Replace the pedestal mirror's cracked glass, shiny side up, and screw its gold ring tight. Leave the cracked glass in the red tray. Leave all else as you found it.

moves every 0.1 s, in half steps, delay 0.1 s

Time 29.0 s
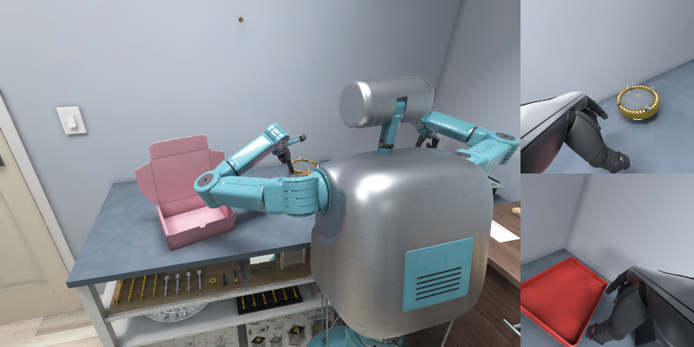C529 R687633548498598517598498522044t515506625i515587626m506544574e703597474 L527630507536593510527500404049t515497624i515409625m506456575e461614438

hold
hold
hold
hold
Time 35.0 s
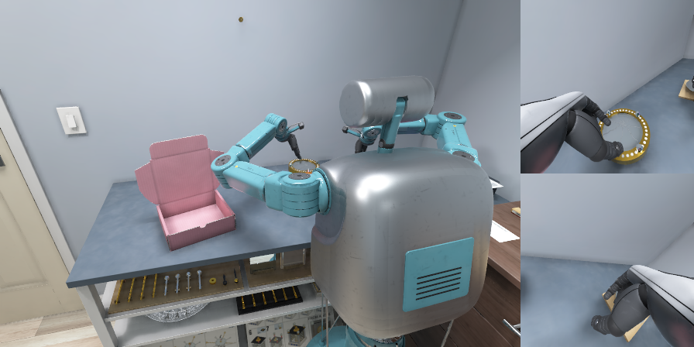C529 R602634531482598509551501586022t515521624i515572625m506544574e672587500 L540628532546589496496498400021t515479625i515428625m506456574e473608454

R388508504504468504500e425508525 L517516533500512496500
R392510506504468504500e429508519 L517518533500510496500
R398510506502470506500e433508514 L515522531502510496500
R412512505502476506500e444516510 L513528526502508498500
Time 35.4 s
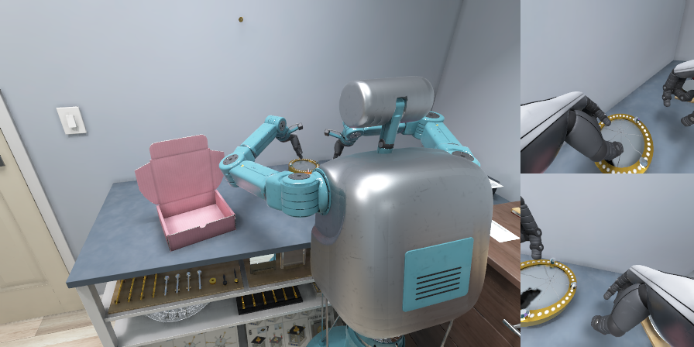C529 R581635532478597507533501594022t515521624i515572625m506544574e656588505 L543631538548588492488498401021t515479625i515428625m506456574e479609459

R430514505502480504500e454524508 L511532522500506498500
R456516504502488502500e472520505 L507530514500504498500
R476512503502494502500 L504526508
R490506500 L502514502500502500500
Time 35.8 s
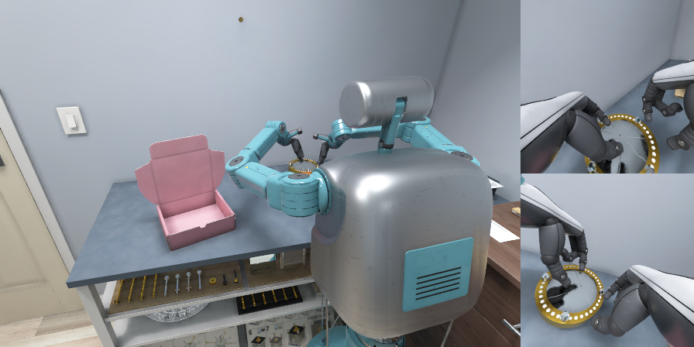C529 R565638533475597504519500598022t515521624i515572625m506544574e646591507 L546638543549587490482498402021t515479625i515428625m506456574e484612462

hold
hold
L498500500
hold
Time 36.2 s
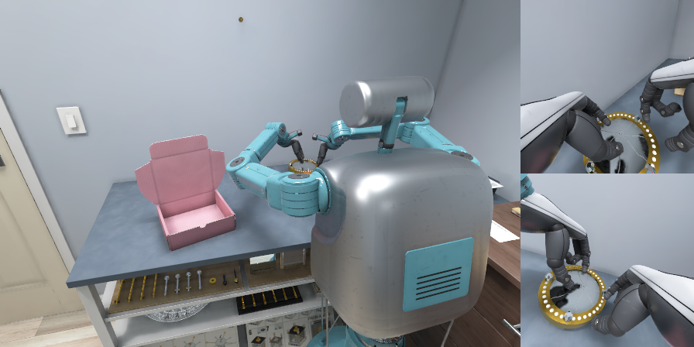C529 R564639533475597505518500598022t515521624i515572625m506544574e645592507 L546639543549587489482498402021t515479625i515428625m506456574e484613462

hold
hold
R500502500 L498504500
R498506500 L498510500502498500500
R498518500 L498522500
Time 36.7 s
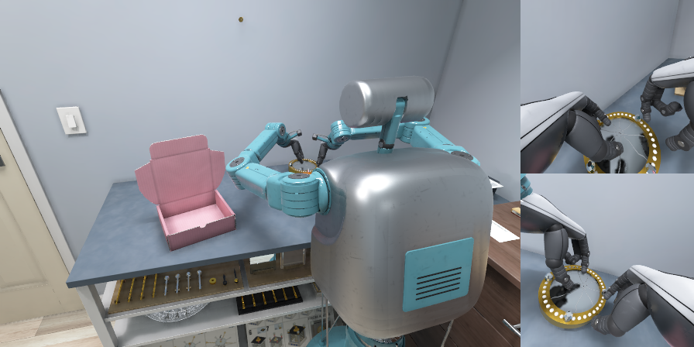C529 R564639533475597505518500598022t515521624i515572625m506544574e645592507 L546640543549587490482498402021t515479625i515428625m506456574e484613462

R500524502 L500530500500500500500
R502522506 L500532498
R502514510 L502526498
R502506510 L500520500
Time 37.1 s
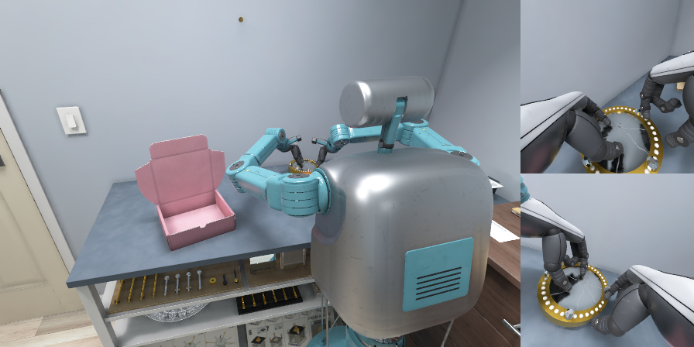C529 R564643534475597505518500598022t515521624i515572625m506544574e645594507 L546645543549587490482499402021t516479625i515428625m506456574e484616461

R502502512 L500524500
R502500512 L500526500
R500500512
R499500514 Lt497499500
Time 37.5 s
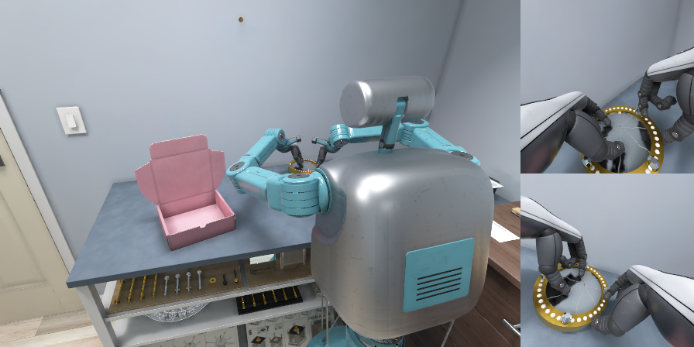C529 R564643535475597505518500598021t515521624i515571625m506544574e645595507 L546645543549586491482500402022t518479625i516429625m506456574e484617461

R499502518 Lt496499500i499499501
R497502522i500505501 Lt495499500i498499501
R497502524i500507501 Lt495499499
R495502524i500509501 Lt495499499i498498500
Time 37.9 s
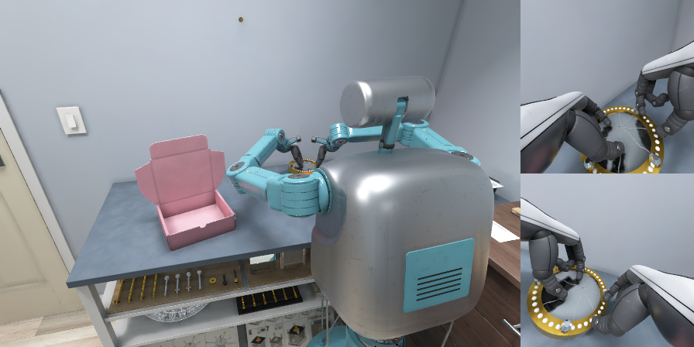C529 R564643538475597505518500598019t515521624i515567624m506543574e645595507 L546645543550586491482500402021t517479625i516429626m506456574e484617461

R493502524i500510501 Lt495498499
R495502518i500510501 Lt495498500
Ri499509501 Lt494498500i498497501
R500500506i499508501
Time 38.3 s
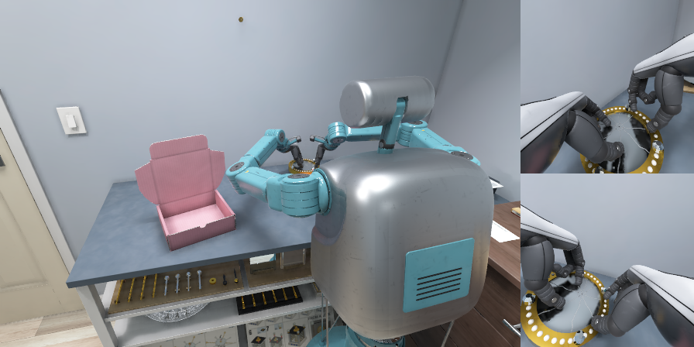C529 R563643541475597505518500598021t515521624i516571625m506544574e644595507 L546645543550586491482501402022t517480624i515429625m506456574e484617460

Lt494497499i499497500
Ri500502500 Li499496500
R496502508 L498518498t494502500i499491500
R493500516i500499500e494492500 L500506500t493509500i499484500
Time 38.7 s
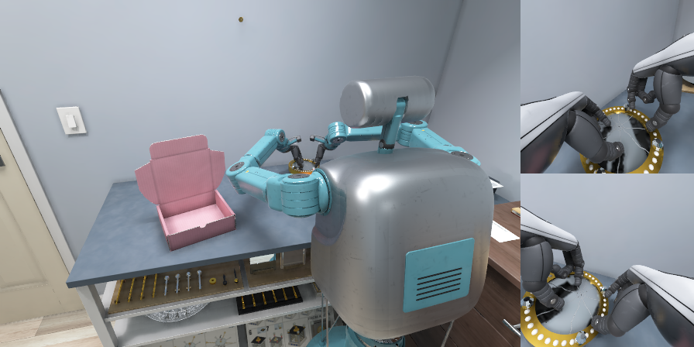C529 R563643541475597505518500598024t515521624i515577626m506544574e644595507 L546645543550586491482500402022t516479624i515429625m506456574e484617460

R485500527i500498500 L498480498t493517500i499477499
R475498537 L494448496t494520499i499478498
R456498540i500498500 L479428481502500504500t501512499i501494499
R436498542i500498500 L456434458502500508500t504502500i501504501
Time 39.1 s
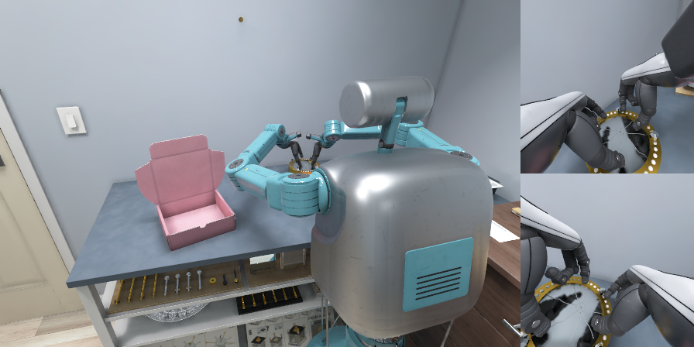C529 R559643548475597505519500598023t515521624i515575626m506544574e640595507 L545638542549587490482499402049t509495624i514405624m506456574e484614461

R419500527i500498500 L434452440504500512500t505498501i501508502e434470454
R410500503i500498500 L424466431503500514500t504497501
R413500475i500498500e417498479 L423476427501502516500
R422502451e431496479 L423484425501502516500t501499500i500501500
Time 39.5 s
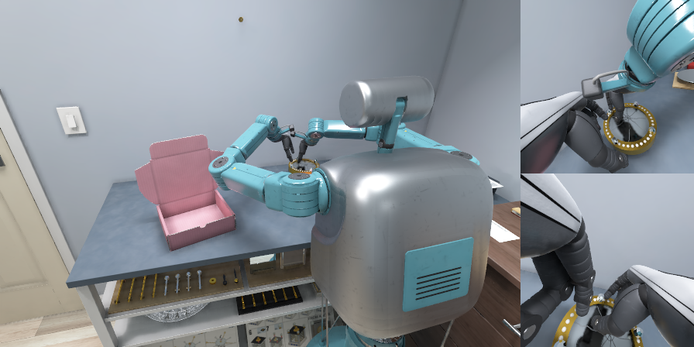C529 R542643551475597504518501598023t515521624i515573626m506544574e623596505 L531629530540591493483500401045t515495624i515412626m506456574e472608452

R440500432i500498500e455496484 L423486425501502514500
R463502415e478498491 L421490425501500514500
R489500410e500496498 L421492427501500516500
R515500411e520496507 L421494427503502516500
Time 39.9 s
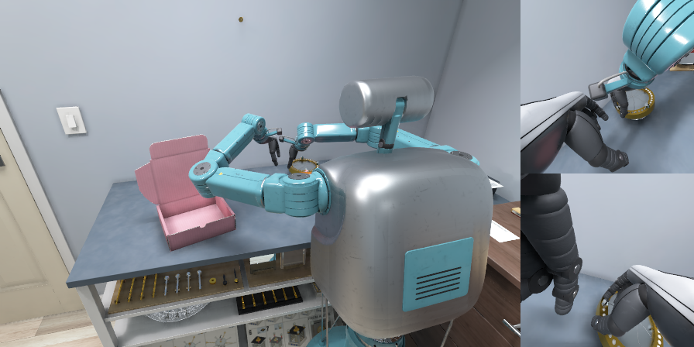C529 R532643536474597505518500598022t515521624i515573626m506544574e613595502 L514626514530595495483500401044t515494624i515413626m506456574e459605437

R543500422e540498513 L425496429501502514500
R564500434i500498499e557498518 L432498435501500514500
R582500457e571496519 L446496448502500512500
R591502481e583498517 L461500465500500508500
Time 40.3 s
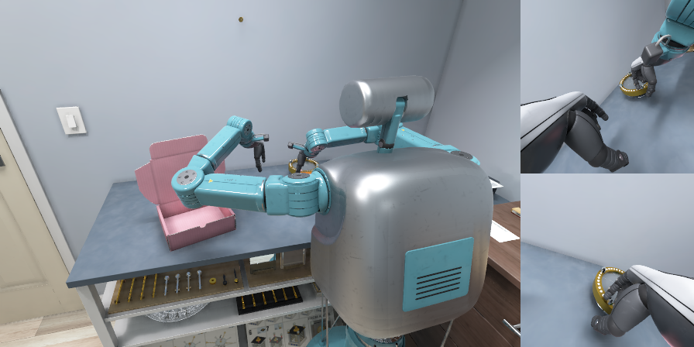C529 R541643521474596506518499598022t515521624i515572625m506544574e620594504 L499625500520598497482501402044t515494624i515413626m506456574e452602419

R592502511e590498513 L477500481
R587500535e592498509
R572500559e580500503
R553500576i500501500e562500498 L500500500
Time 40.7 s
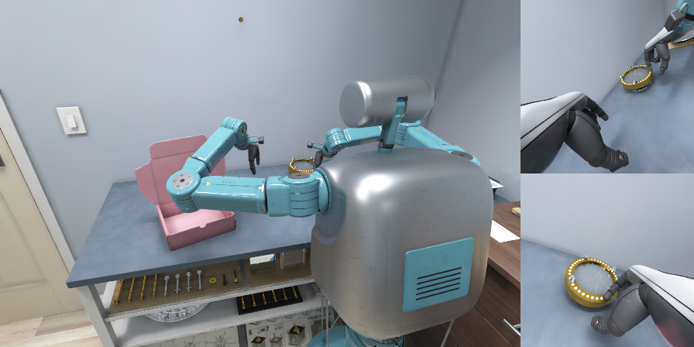C529 R560643524474596505518500598021t515521624i515570625m506544574e638594507 L495625496518598497482500402044t515494624i515413626m506456574e450601412

R527500587i500502501e532500499
R503500592e502502500 L500502500
R475500589i499502501e470504501
R449498576e442502500
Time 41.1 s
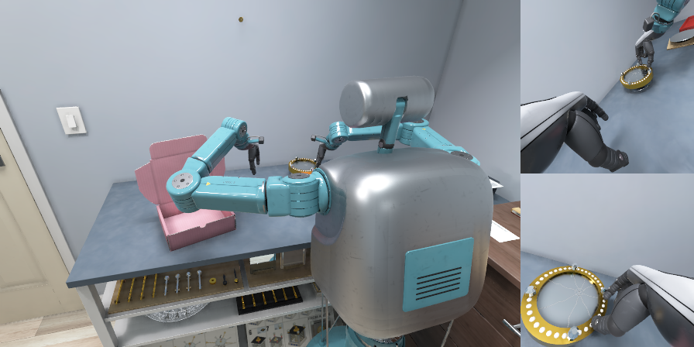C529 R564643542475597504518500598022t515521624i515572626m506544574e645594507 L495625496517598497482500402044t515494624i515413626m506456574e450601412

R428500555e420504497
R413500535e408504491
R406500507e405502484
R407498479
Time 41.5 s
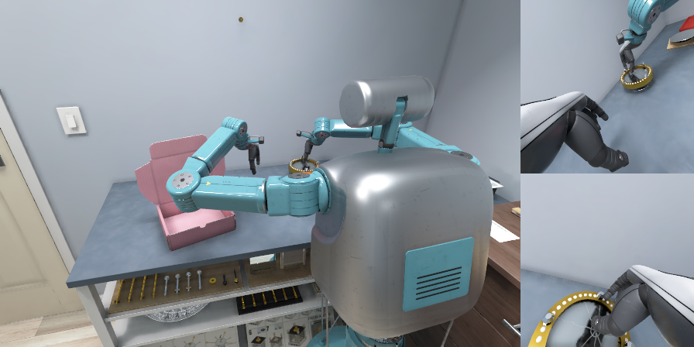C529 R549643553475597504519501598022t515521624i515573626m506544574e630594506 L495625496517598497482500402044t515494624i515413626m506456574e450601413

R418498453i501500499
R434500434
R459500424
R483500425i500499500e494494498
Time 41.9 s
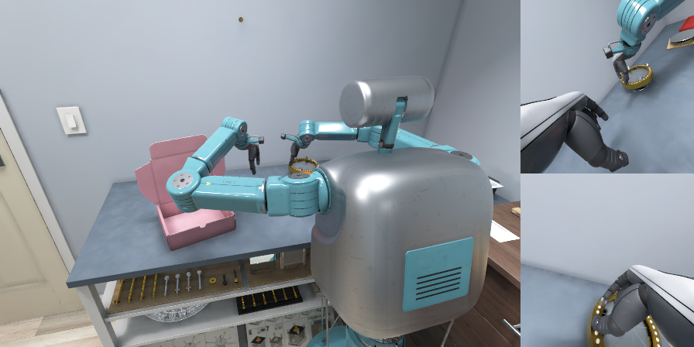C529 R533642542475597505518500598022t515521624i515573625m506544574e614595502 L495625496517598497482500402044t515494624i515413626m506456574e450601413

R500500436e508492502
R510500452i500498500
R511500470i500499500
hold
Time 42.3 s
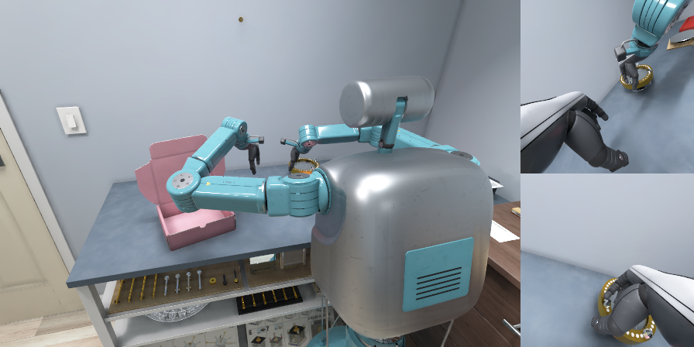C529 R533642530474596505518500598022t515521624i515573625m506544574e614594502 L495625496518598497482500402044t515494624i515413626m506456574e450601413

hold
R500500500
hold
R500498500t500496500i500504500
R500490502t500491500i500509500
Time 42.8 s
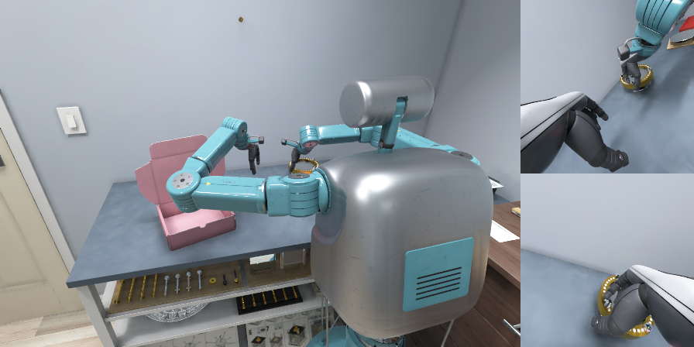C529 R534642529475597505518500598022t515521624i515573625m506544574e615594502 L495625496517598497482500402044t515494624i515413626m506456574e450601413

R500480506500498500500t500486500i500514500 L502498502
R510474510500496502500 L511494514500498500500
R523472515500494502500 L523488531500496498500
R543478520502492504500 L540490554500492494500
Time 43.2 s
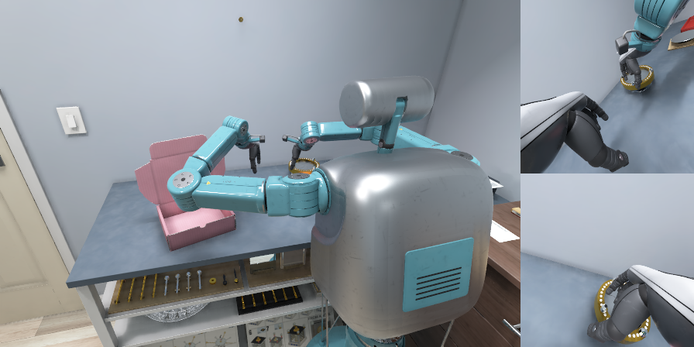C529 R535638531474596504517500599041t515508624i515586625m506544574e616592503 L496624498518598497483500401044t515494624i515413626m506456574e451601414

R557488524502488504500e575492517 L553494570500488490500
R567496526500486506500 L563502580500484490500
R571498529500484506500 L567508585502484490500
R571504527502484506500 L567514587502484490500
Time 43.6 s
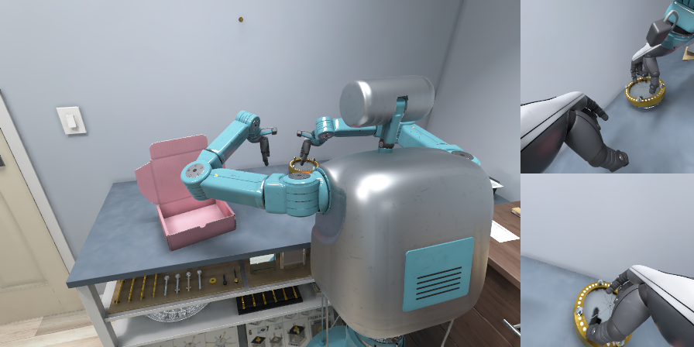C529 R547635536470595503508500600044t515506624i515587625m506544574e631591506 L508623513524597499492501400044t515494624i515413626m506456574e456603430

R569506529502484506500 L567522587502484488500
R569510527500484506500e586508495 L565530582502484488500
R565512524500486504500 L561542578502486490500e550516560
R555516522502488504500 L552556566502488492500
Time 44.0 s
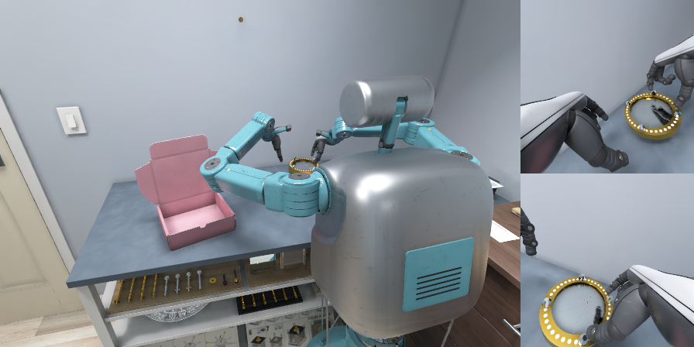C529 R562637541466594500496499600044t515506624i515587625m506544574e650594506 L522629531532595502503501400044t515494624i515413626m506456574e466606447

R541522516500492504500 L538562549502490494500
R524530509500496502500 L521566529
R508536504500498500500 L510560512
R500534502 L502546502
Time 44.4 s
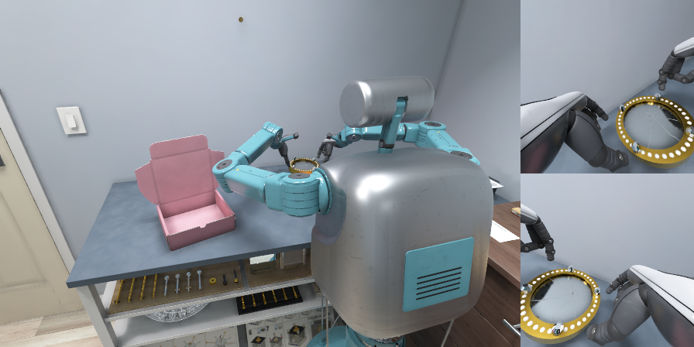C529 R569641544464593499491498600044t515506624i515587625m506544574e660597504 L529639540535594505509502400044t515494624i515413626m506456574e474612454

R498528500 L502530500
R494518500 L506518500
R488510498 L512512500
R486504499 L514506501
